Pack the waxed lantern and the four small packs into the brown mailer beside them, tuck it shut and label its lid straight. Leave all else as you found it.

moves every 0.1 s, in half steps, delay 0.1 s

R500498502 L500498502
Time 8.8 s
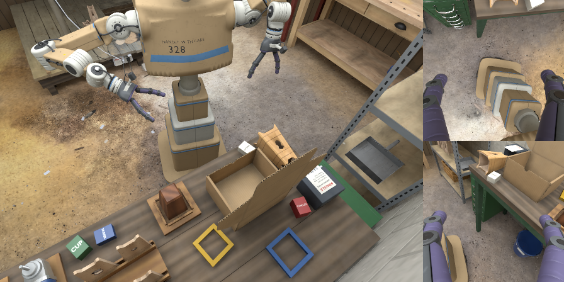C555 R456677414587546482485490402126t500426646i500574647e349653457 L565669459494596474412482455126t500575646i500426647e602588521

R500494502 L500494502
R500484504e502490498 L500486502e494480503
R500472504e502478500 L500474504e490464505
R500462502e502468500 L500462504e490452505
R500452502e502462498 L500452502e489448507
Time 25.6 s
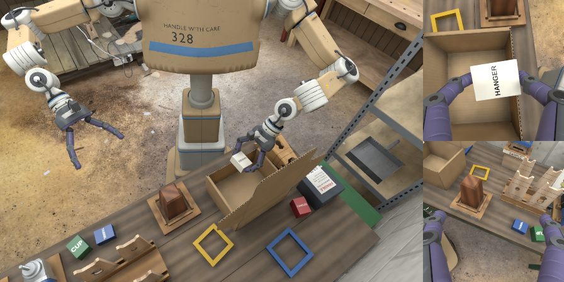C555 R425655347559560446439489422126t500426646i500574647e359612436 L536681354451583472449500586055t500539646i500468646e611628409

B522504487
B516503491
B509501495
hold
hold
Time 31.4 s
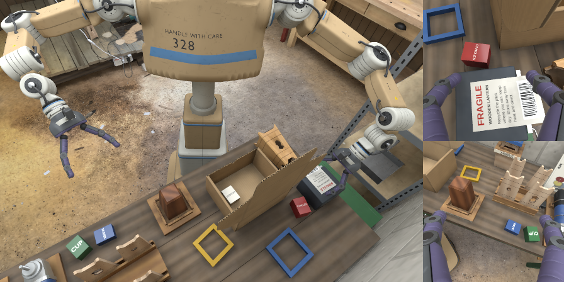C555 R423655341556560444436488424126t500426646i500574647e361612431 L606697344441576472457500590091t500554646i500447647e631619411

L468524449505488488500
L482516474
L493504493
L498498502
hold
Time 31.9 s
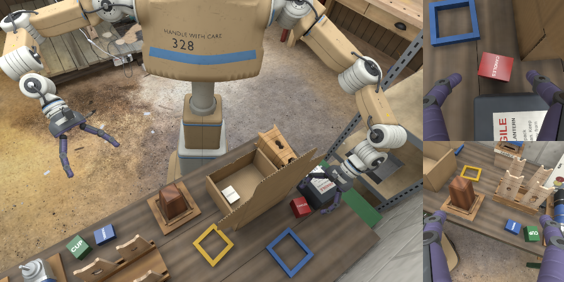C555 R423655341557560444436489424126t500426646i500574647e360612431 L600702332449581472451499587091t500554646i500447647e622622400

hold
hold
hold
L498496504
hold
hold
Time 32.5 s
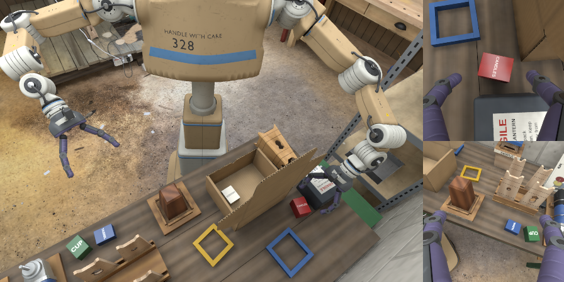C555 R423655341557560444436489424126t500426646i500574647e360612431 L600702332449581472451500587091t500554646i500447647e622622400

L490514503500500498500t500494500i500504500
L482532501
L478540496t500496500i500504500
L480540494i500504500
L482538495498498498500t500499500i500504500
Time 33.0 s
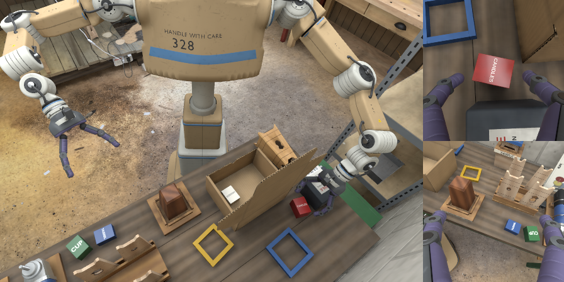C555 R423655341557560444436489424126t500426646i500574647e360612431 L596710331450582472451499587081t500548646i500451647e619625398

L486532495t500498500i500504500
L492516499t500497500i500505500
Lt500497500
Li500505500
Lt500497500i500505500
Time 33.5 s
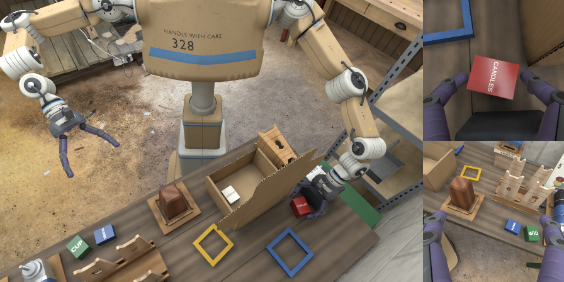C555 R423655341557560444436489424126t500426646i500574647e360612431 L594715330451582471450500587072t500545646i500457647e613628395

L500498504t500496500i500505500
Lt500495500i500505500
Lt500495500i500505500
Lt500495500i500505500
Lt500499500i500501500
Lt500495499i500509498
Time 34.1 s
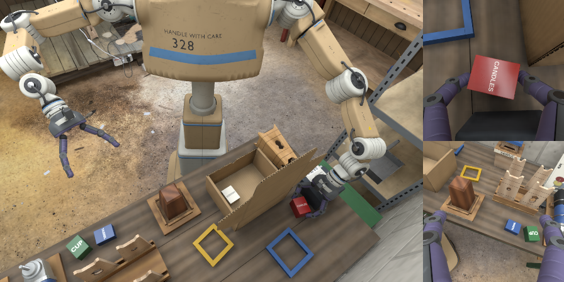C555 R423655341557560444436489424126t500426646i500574647e360612431 L594716330451582471450501587060t500539646i500463647e613628395

L500492502t500489498i500517496
L502472500500502502500t500486497i500521495
L506448497500506504500t500486498
L515424491500512506500t500485498i500521496e495452467
L523410490498518506500e480440452
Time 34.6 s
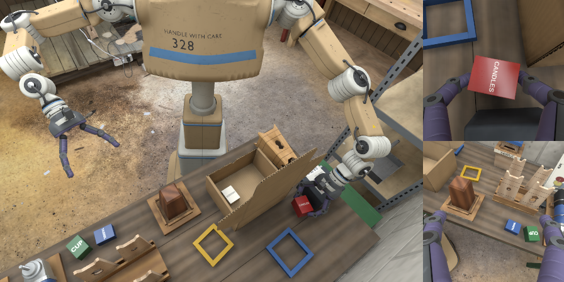C555 R423655341557560444436489424126t500426646i500574647e360612431 L595712330450582472451500587057t500538646i500465646e614626394

L534410497498516506500e483440460
L541420511498512506500e505450484
L547442542500502504500e559468539
L547460568502492504500e599484590
L537474585500486502500e606504625
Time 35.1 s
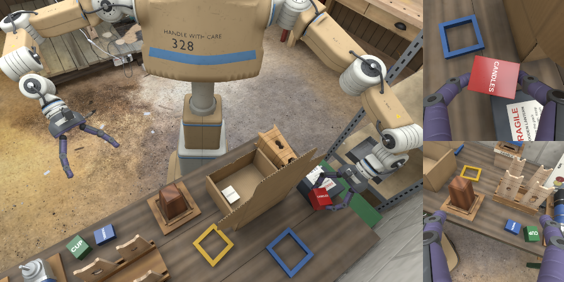C555 R423655341557560444436489424126t500426646i500574647e360612431 L604691330443579476461499592057t500538646i500465646e618613392

L525486590500484500500e581508633
L510490595498480498500
L485492603498478500500
L460488601498482504500
L434486591498488506500
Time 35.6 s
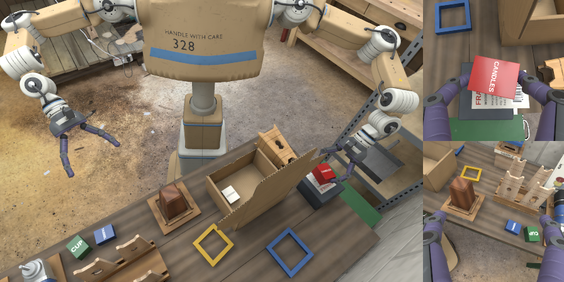C555 R423654341557560444436488424126t500426646i500574647e360613431 L610688354449579467447500585057t500538646i500465646e640609428

L414484569497492508500
L398480542
L390478517498500504500
L392478493498504502500
L394482477500506502500
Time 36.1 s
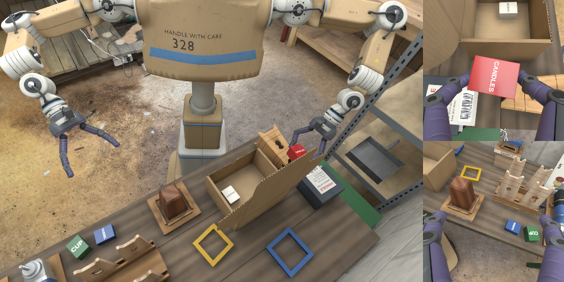C555 R423655341557560444436489424126t500426646i500574647e361613431 L587684368448577462441500581057t500538646i500465646e643600438

L396486465502506500500
L401492460502506496500
L401498454502506494500e448572405
L406508452502504494500
L411518455504504494500
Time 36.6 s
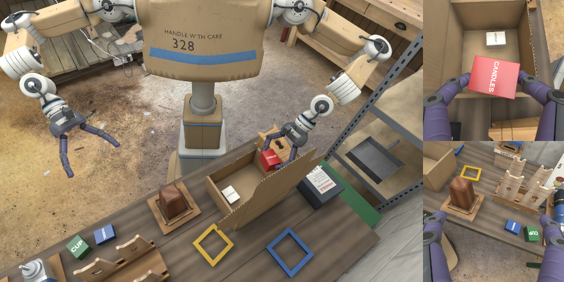C555 R423655341556560444436488424126t500426646i500574647e361612431 L559682358448578466446500584057t500538646i500465646e635620420

L417532457504504494500
L421546457
L431558460500502496500
L441566467
L458562476500500498500
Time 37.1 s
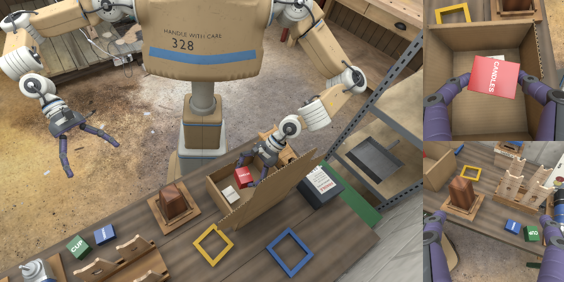C555 R423655341557560444436489424126t500426646i500574647e360612431 L539691347450581470448499585057t500538646i500465646e615633401

L473552486
L485540491
L491532493
L496520498
hold
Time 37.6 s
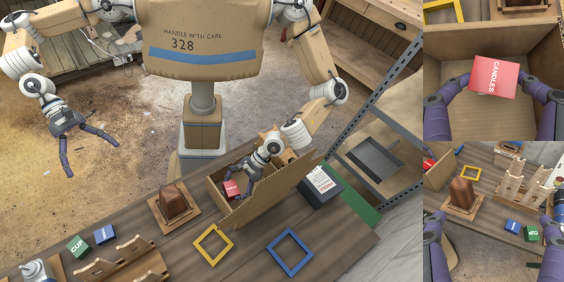C555 R423655341557560444436489424126t500426646i500574647e360612431 L529706341451582471449499586057t500538646i500465646e604640398

hold
L502498502
L502498502
R502506506502506500500t500512500i500488500 Lt500493499i500511499
R499522512508518501500 L504496502t500499500i500501500
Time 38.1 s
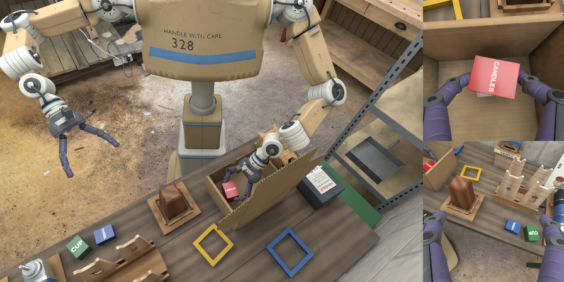C555 R423655341557560444436489424126t500426646i500574647e360612431 L528708341451582471448499586057t500538646i500465646e604640398

R499534518512528501500t500510499i500490499 L504494502t500502500i500498500
R498540520514530503500t500507499i500490499 Lt500504500i500496500
R496540520514530503500t500506500i500496500 L508486501t500510500i500489500
R494542520514532503500t500506500i500495500 L514472499498496502500t500521500i500478500e516486497
R497538516512530501500t500500501i500495501e526574500 L520466496496488504500i500478500
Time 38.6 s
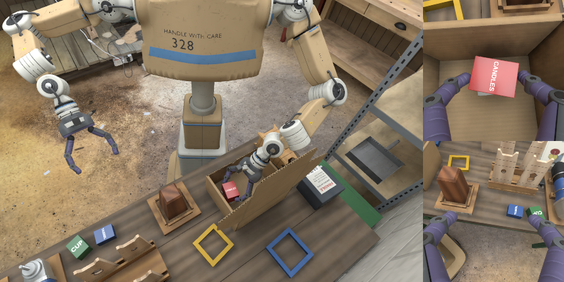C555 R422663344544566439422494437099t500441646i500557646e361614433 L529707341451582471448499586064t500541646i500461647e604640398

R489534517510528501500t500506502i500480500e561642511 L525470488496478506500t500513499
R472536524510530503500t500502500i500498500e595670520 L525476484495472508500
R457540533510534503500i500502499e594634528 L523482484493468509500
R449542534508536503500t500500499i500508500e559572537 L519488490491468509500t500501500
R439542535506536502500i500504500e521526556 L514490501489466507500
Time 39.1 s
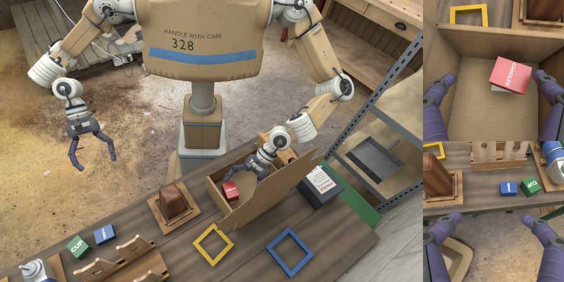C555 R416674348527572436408499460083t500447647i500547647e376644438 L534700337453578459434500576109t500563646i500438647e610639402

R429538536504534502500i500502500e508510569 L509488513489466507500
R423534538500534500500e526518572 L506486525489466507500
R418532539498534500500e542528570 L507482535490466505500
R414532539498532502500e547524568 L511476541490464505500
R413532539496532502500 L518466546492466503500
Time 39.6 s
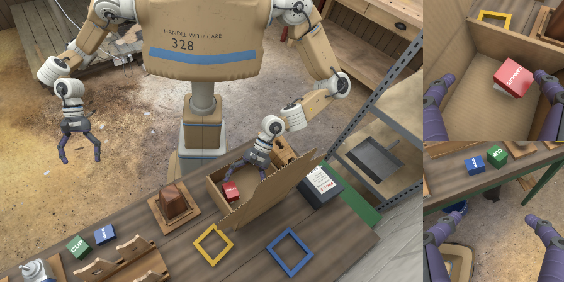C555 R396685358505574433400501494089t500447646i500553647e384650456 L538696340465571438413500549110t500564646i500437647e614645412

R416528539496530502500 L532452551494470502500
R419526537496530502500 L544440550496476502500
R429524532498526502500 L549438542496486500500
R448518524498520502500 L542450530
R473508512 L523472514498498500500
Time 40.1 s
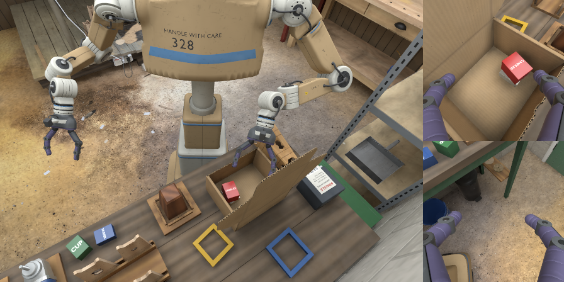C555 R373694368487573432402501520089t500447646i500553647e393653469 L547684352480567429404500527110t500564646i500437647e620644423

hold
L502496500
hold
hold
hold
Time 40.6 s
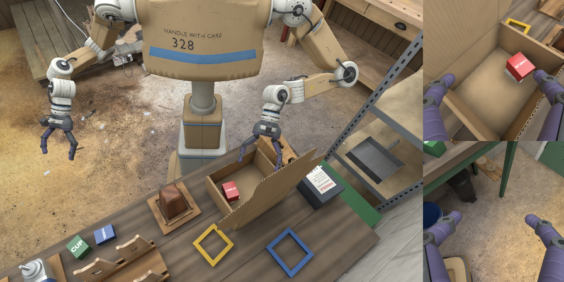C555 R369695369484572433403500524089t500447646i500553647e395653470 L550681354480567428403500526110t500564646i500437647e623641424

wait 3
L502498502 B500500502
B500498509
B499496521
B497494535
B497491548
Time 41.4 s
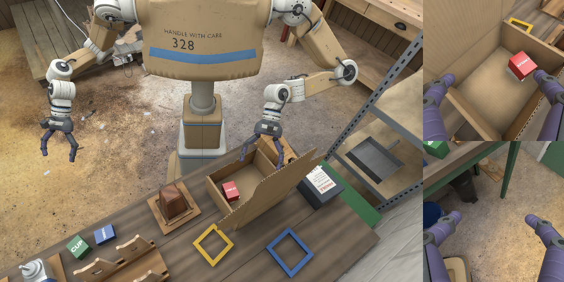C555 R371695365485572432402500521089t500447646i500553647e394653467 L552681355483567427403500523110t500564646i500437647e623641428

B496489559
B496488566
B496487572
B495486576
B495486576
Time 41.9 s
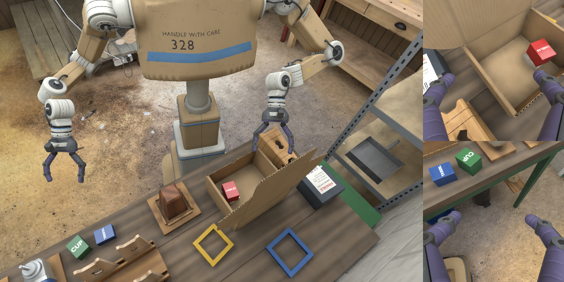C555 R387695341501572431400500499089t500447646i500553647e387653445 L565681371499567425400500501110t500564646i500437647e619641457

B496486575
L500498502 B496487569
B496489561
B497490551
R500496504 B497492540
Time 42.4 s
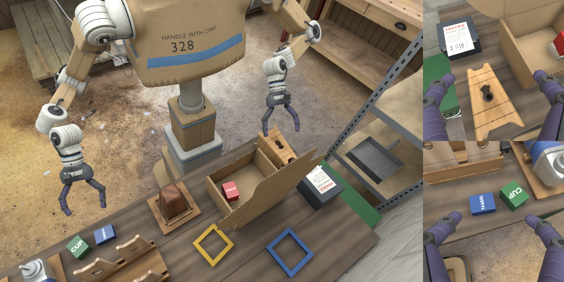C555 R411695317519572433404500473089t500447646i500553647e385653417 L576681392518567428403500476110t500564646i500437647e606641489

B498495527
B499498512
hold
hold
hold
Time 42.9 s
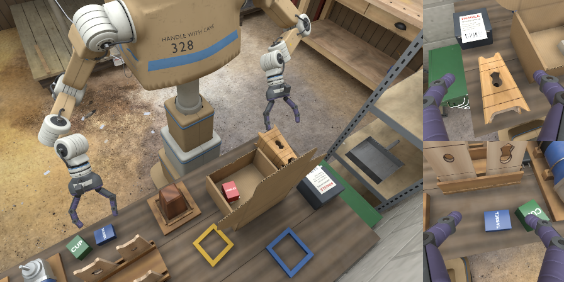C555 R421695311524572435406500465089t500447646i500553647e385653408 L578681399524567429406500467110t500564646i500437647e600641499

hold
R496520498512500505500t500505500i500496500
R495544494523500508500
R493558487527500510500i500495500
R493564485525500510500t500502500i500496500
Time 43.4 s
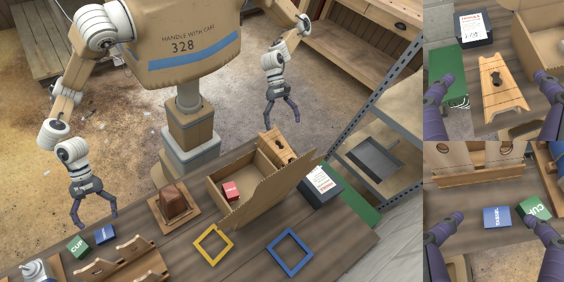C555 R420700310522578441406500465082t500451646i500550647e385653403 L579681399524567429405500467110t500564646i500437647e600641499

R495560486519500508500
R499552488512500505500t500499500i500497500
R505546488t500506500i500487499
R505538490t500501500i500496500
R502520494i500503500
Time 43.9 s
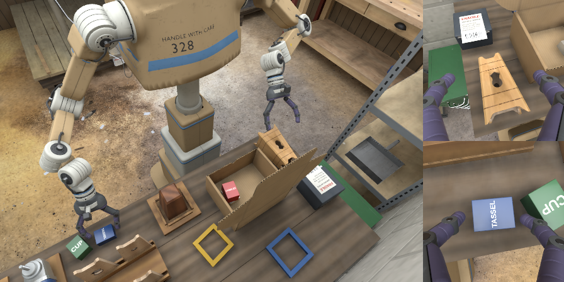C555 R419715306517587453406500465076t500452646i500545647e388654392 L579681399524567429405500467110t500564646i500437647e600641499

R502504500
hold
hold
hold
hold
hold
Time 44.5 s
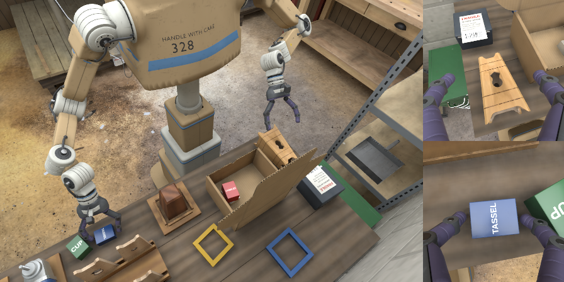C555 R420719305517587453406500465075t500454646i500545647e390654391 L579681399524567429405500467110t500564646i500437647e600641499

R502496500
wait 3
Rt500504500i500495500
hold
Rt500504500i500495500
Rt500504500i500495500
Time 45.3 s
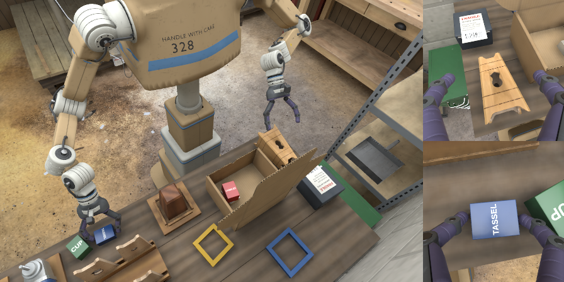C555 R420719305517587453406500465068t500457646i500542647e390654391 L579681399524567429405500467110t500564646i500437647e600641499

Rt500504500i500495500
Rt500505500i500495500
Rt500505500i500495500
Rt500501500i500495500
Rt500504499i500493499
Rt500510498i500486497
Rt500515497i500480495
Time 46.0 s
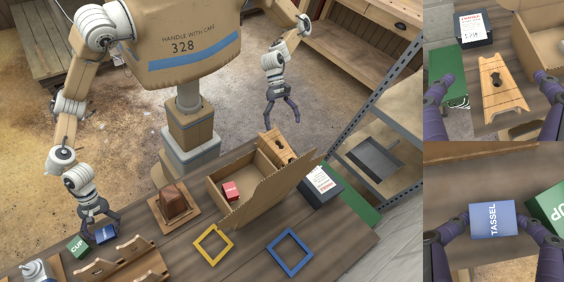C555 R420719305517587453406500465057t500462646i500536647e390654391 L579681399524567429405500467110t500564646i500437647e600641499

hold
Rt500515497i500479496
R499482508
R499456518498498500500
R504432524496496500500
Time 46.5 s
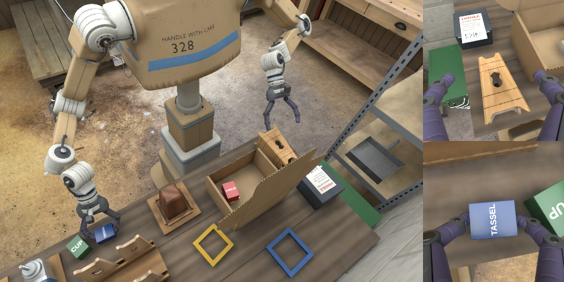C555 R420717306517587453406500465054t500463646i500534646e390654392 L579681399524567429405500467110t500564646i500437647e600641499

R514414529492492497500e473484514
R528408530487488493500
R544412530483484491500
R562422527481482490500
R576432522481480488500
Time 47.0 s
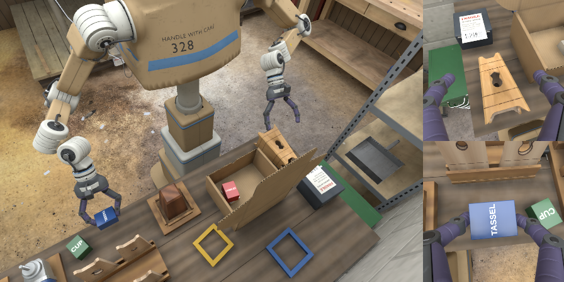C555 R427695312526580445410499456054t500463646i500534646e384651397 L578681399524567429405500467110t500564646i500437647e600641499

R585442519481480486500
R589452517481482488500
R595460518483484489500
R599464518487488491500
R599470518491492493500
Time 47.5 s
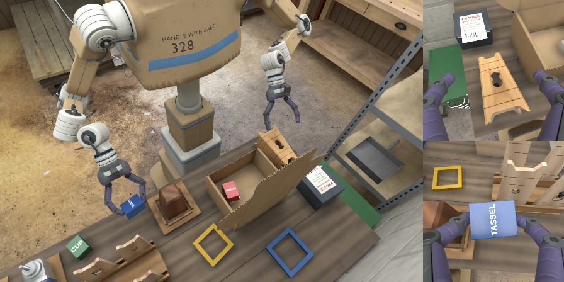C555 R451682317542567439418499443054t500463646i500534646e390656400 L579681399524567429405500467110t500564646i500437647e600641498

R603476519495494494500
R603480519
R603484519500502500500
R593488518e598530526
R571490514500502500500e550516522
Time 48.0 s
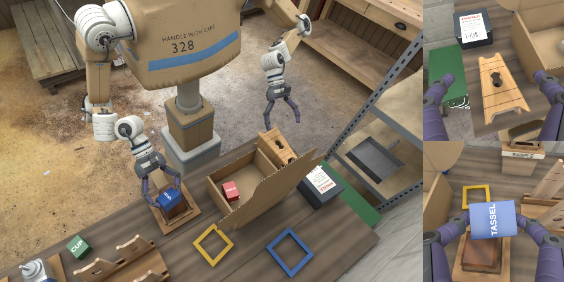C555 R479677321545564438419500441054t500463646i500534646e409664397 L579681399524567429405500467110t500564646i500437647e600641498

R555492513500502500500e482492470
R547496512502502500500e444470405
R547502512502504500500e451446364
R553508510504504502500e488438353
R557510513504506504500e532446380
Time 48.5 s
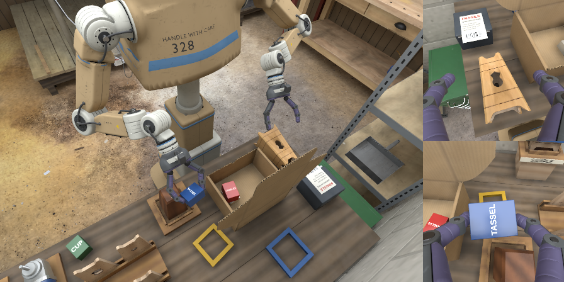C555 R495677324543566438418500443054t500463646i500534646e408661382 L579681399524566429405500467110t500564646i500437647e600641498

R571510518504504502500e567462415
R586512525504504502500
R596514524506504504500
R600520524506502504500
R600530524508500503500
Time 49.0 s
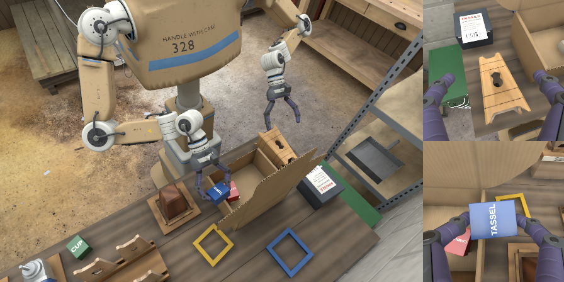C555 R517681327537570439415499447054t500463646i500534646e426650360 L579681399524567429405500467110t500564646i500437647e600641499

R595536522508500503500
R585544519510500505500
R573556512513498507500
R556570507515498507500
R532586501519496510500e553502542
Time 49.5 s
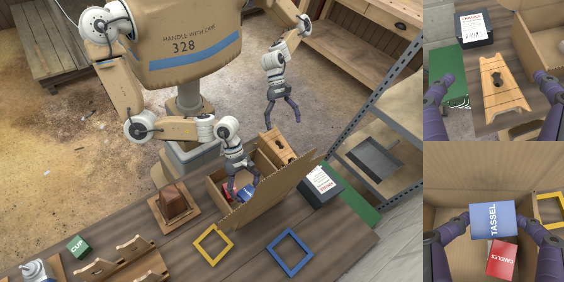C555 R541693331533577445415499448054t500463646i500534646e453653370 L579681399524567429405500467110t500564646i500437647e600641499

R512592495519494510500
R497586490515494507500
R493570489512496505500
R495552492
R496534496
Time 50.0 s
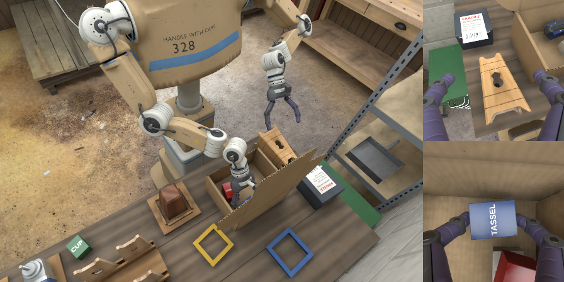C555 R544714329528585456416499445054t500463646i500534646e464652377 L579680399524567429405500467110t500564646i500437647e600641498

R496514500502500500500
hold
R496498500
hold
hold
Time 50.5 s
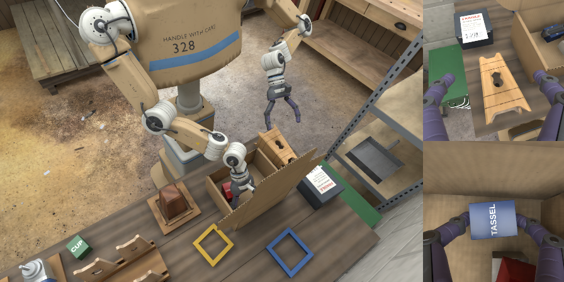C555 R544719328528586457416499445054t500463646i500534646e466651378 L579681399524567429405500467110t500564646i500437647e600641499

hold
hold
R494498502
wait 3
R496496502t500508499i500488498
R496494502500500498500t500501500i500499500
Rt500498500i500502500
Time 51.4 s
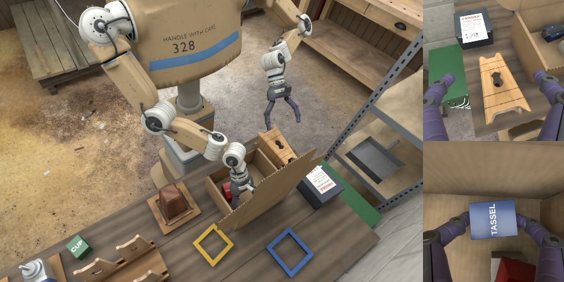C555 R544719328528586457417500445054t500463646i500534646e466651378 L579681399524567429405500467110t500564646i500437647e600641499

R496492502t500496500i500504500
R493474507t500491500i500509500
R493454515498502500500t500489500i500512500
R496430524496504498500t500494500i500508500
R495414532492508495500
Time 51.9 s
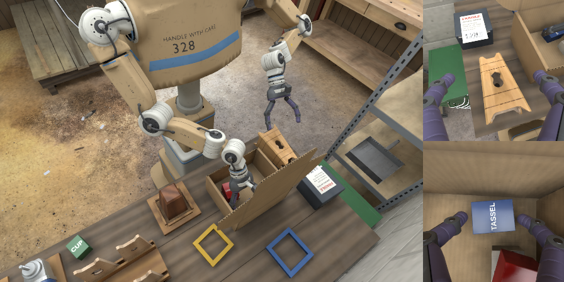C555 R543714330528586457416500445073t500454646i500544647e463653378 L579681399524567429405500467110t500564646i500437647e600641499

R484412527487504491500
R468420517483498489500e447502460
R446430502481492488500
R425442484481488488500
R412454471483484489500
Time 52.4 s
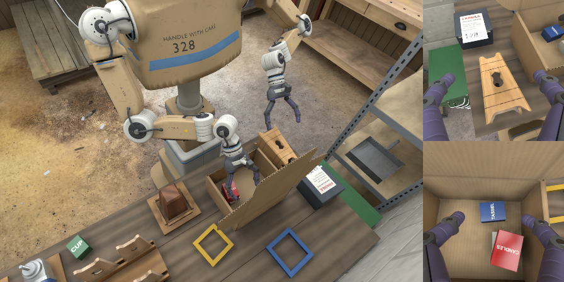C555 R537692335535577447416501445079t500452646i500547647e449655370 L579681399524567429405500468110t500564646i500437647e600641499

R406462466485482489500
R405466462489480491500e390530545
R405470460491480493500e414534573
R403478458493480493500
R401486458494482496500e467520563
